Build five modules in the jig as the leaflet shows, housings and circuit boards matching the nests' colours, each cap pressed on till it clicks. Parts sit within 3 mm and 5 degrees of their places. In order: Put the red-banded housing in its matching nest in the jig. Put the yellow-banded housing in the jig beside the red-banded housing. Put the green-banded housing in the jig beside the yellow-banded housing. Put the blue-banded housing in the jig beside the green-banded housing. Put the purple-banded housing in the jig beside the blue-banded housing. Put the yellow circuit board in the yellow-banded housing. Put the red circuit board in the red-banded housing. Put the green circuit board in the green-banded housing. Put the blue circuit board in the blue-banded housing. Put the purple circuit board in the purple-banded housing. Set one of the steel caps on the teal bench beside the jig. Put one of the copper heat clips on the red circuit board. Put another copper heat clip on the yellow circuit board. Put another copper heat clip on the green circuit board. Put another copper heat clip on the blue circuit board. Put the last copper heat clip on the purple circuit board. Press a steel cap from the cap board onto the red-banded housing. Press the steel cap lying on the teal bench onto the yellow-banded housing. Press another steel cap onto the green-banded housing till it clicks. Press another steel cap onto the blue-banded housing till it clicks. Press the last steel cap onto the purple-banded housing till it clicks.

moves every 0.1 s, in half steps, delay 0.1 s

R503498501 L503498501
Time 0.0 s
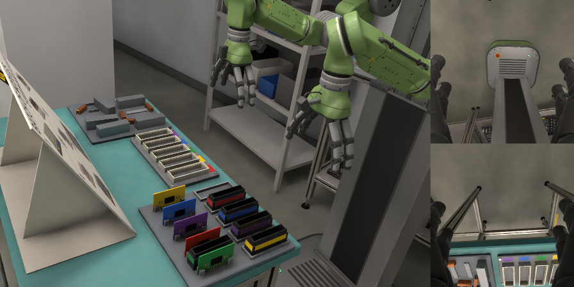C530 R522609507500600500550500413126t518426647i518574647m482574647r482426647e590567536 L567609437500600500450500587126t518574647i518426647m482426647r482574647e640568451

B503497501
B510489502
B519478504
L490502504 B527468505
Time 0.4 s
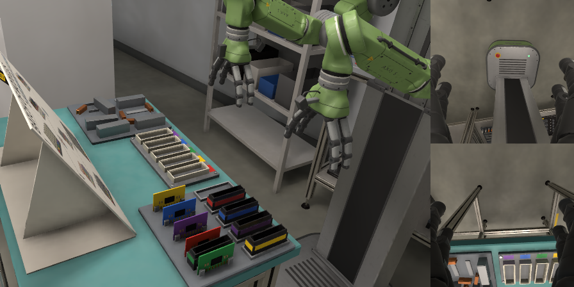C530 R516608508499600500550501414126t518426647i518574647m482574647r482426647e584567538 L561608439499600500449499586126t518574647i518426647m482426647r482574647e634568454

B534461506
B538457507
B539456508
B537458508
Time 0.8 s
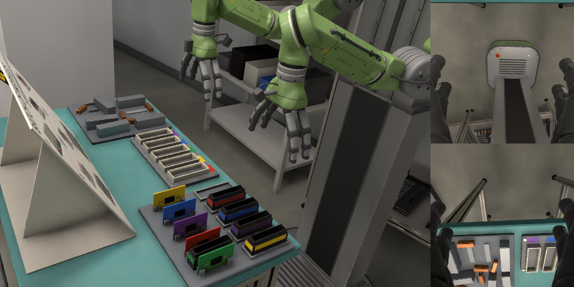C530 R492609514501600500552500415126t518426647i518574647m482574647r482426647e560567544 L539609446500600500448500585126t518574647i518426647m482426647r482574647e612568461

B533463507
B526470505
L511498498 B518479503
B509490502
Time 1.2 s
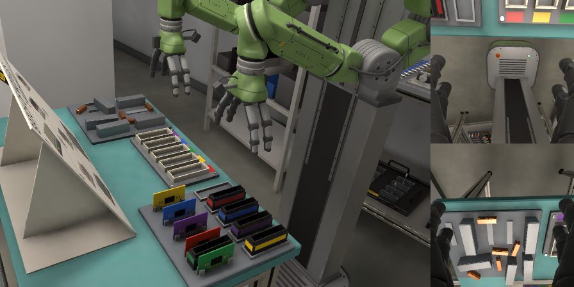C530 R475609517501600500553500415126t518426647i518574647m482574647r482426647e543567549 L523609450501600500447500584126t518574647i518426647m482426647r482574647e596568467

hold
hold
hold
hold
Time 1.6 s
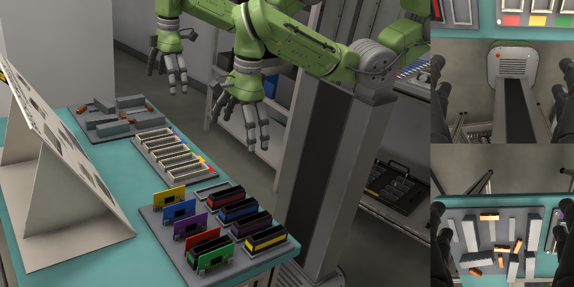C530 R476608517500600500554500416126t518426647i518574647m482574647r482426647e542567549 L524609449500600500446500584126t518574647i518426647m482426647r482574647e595568467

hold
hold
hold
hold
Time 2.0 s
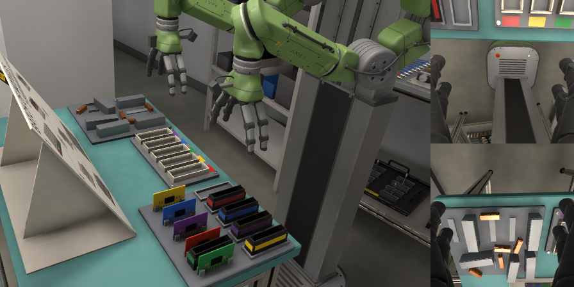C530 R475609517500600500554500416126t518426647i518574647m482574647r482426647e542567549 L523609450500600500446500584126t518574647i518426647m482426647r482574647e595568467

R504498500
R504498500
Re497506499
hold
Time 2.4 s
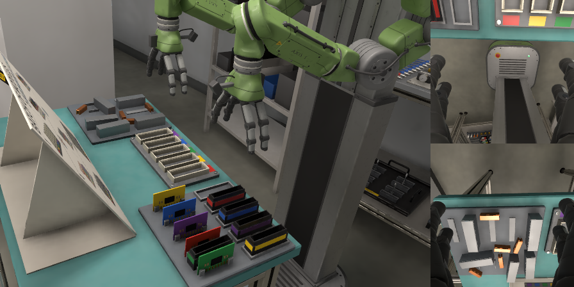C530 R475609517500600500554500416126t518426647i518574647m482574647r482426647e542568549 L523609449500600500446500584126t518574647i518426647m482426647r482574647e595568467

hold
R485498502 L492498491502488499500t500497500i500504500m500504500r500496500
R463498505 L484500479502472496500t500491500i500509500m500509500r500491500
R434500511 L471500459504452495500t500488500i500512500m500512500r500488500
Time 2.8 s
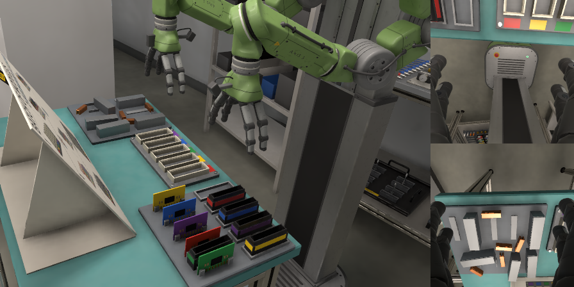C530 R471609517500600500554500416126t518426647i518574647m482574647r482426647e538568548 L521609447501600501438500578123t518570647i518431647m482431647r482569647e592568466

R411500521 L464500443507434493500t500490500i500511500m500511500r500489500
R412500537 L463498434510422494500t500493500i500511500m500511500r500489500
R429500552 L470498431511418495500t500494500i500504500m500504500r500496500e452488462
R457498551 L488498432512418497500t500495500i500504500m500504500r500496500e470486464
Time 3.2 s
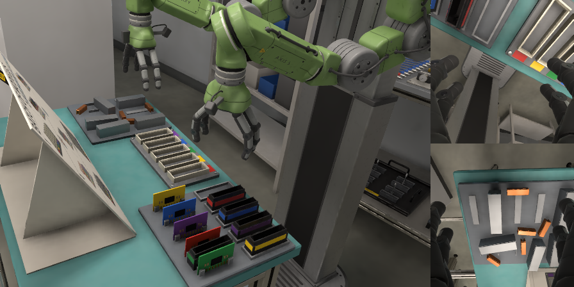C530 R453609525501600500554499416126t518426647i518574647m482574647r482426647e524566545 L513609433504599511406500533098t518558647i518444647m482444647r482556647e579566458

R482498540 L503496437512418500500t500499500i500504500m500504500r500496500e487490468
R498506523e495514503 L515498438510418501500t500491502i500523500m500523500r500477500e500496474
R503512508 L522500441511420502500t500500499i500502500m500502500r500498500e510502479
R500510500 L521508451509432504500t500495500i500506500m500506500r500494500
